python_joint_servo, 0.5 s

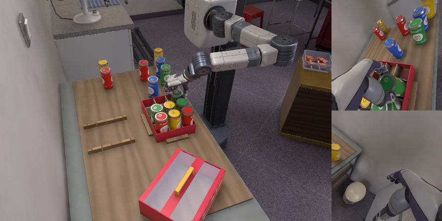R joints 108 69 -76 120 -97 90 -130, 480 -288 1133, 0 0 -100, 100 0 0, 96, tips 15 -12 123, 21 106 124, 4 106 125, -13 107 122, -28 104 102. L joints 78 105 -82 119 114 -55 -39, 379 414 943, -1 -1 -100, -71 71 0, 45, tips 15 -16 124, 24 -76 125, 6 -76 125, -10 -43 56, -22 -41 51. Torso joints 648. Camera 736 1254 1649, -26 -71 -66, -94 34 0
right.servo_j([1.886, 1.210, -1.318, 2.102, -1.699, 1.580, -2.264])
right.gripper.move(0.096)
right.move_thumb(0.015, -0.012, 0.123)
right.move_index(0.021, 0.106, 0.124)
right.move_middle(0.004, 0.106, 0.125)
right.move_ring(-0.013, 0.107, 0.122)
right.move_little(-0.028, 0.104, 0.102)
left.servo_j([1.355, 1.833, -1.430, 2.077, 1.987, -0.952, -0.681])
left.gripper.move(0.045)
left.move_thumb(0.015, -0.016, 0.124)
left.move_index(0.024, -0.076, 0.125)
left.move_middle(0.006, -0.076, 0.125)
left.move_ring(-0.010, -0.043, 0.056)
left.move_little(-0.022, -0.041, 0.051)
torso.move(0.648)

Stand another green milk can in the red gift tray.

left.servo_j([1.346, 1.832, -1.443, 2.078, 1.982, -0.932, -0.688])
left.gripper.move(0.052)
left.move_thumb(0.015, -0.011, 0.125)
left.move_index(0.024, -0.080, 0.126)
left.move_middle(0.006, -0.080, 0.125)
left.move_little(-0.021, -0.040, 0.052)
